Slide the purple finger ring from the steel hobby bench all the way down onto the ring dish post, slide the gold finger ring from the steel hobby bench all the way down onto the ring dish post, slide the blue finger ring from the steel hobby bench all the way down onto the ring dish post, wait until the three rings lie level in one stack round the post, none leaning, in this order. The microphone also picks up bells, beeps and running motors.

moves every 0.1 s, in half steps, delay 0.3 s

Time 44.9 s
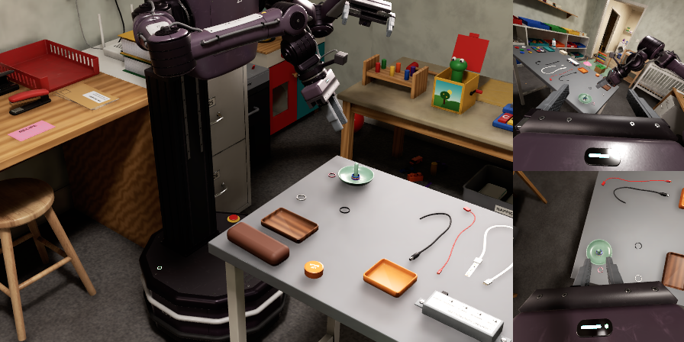C530 R549677608548586480461500408028e453619585 L571637672481517403404475515110e548669789

hold
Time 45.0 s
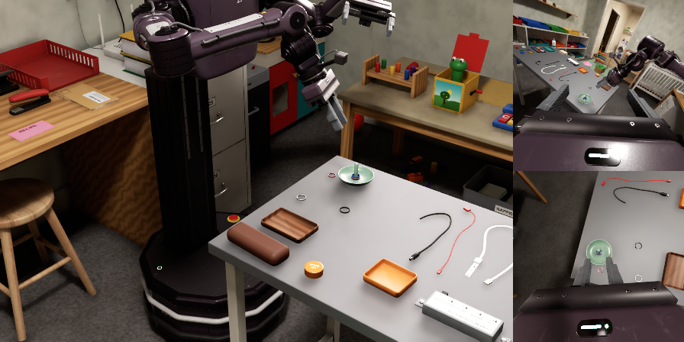C530 R549677608548586480461500408028e453619585 L571637672481517403404475515110e548669789

done
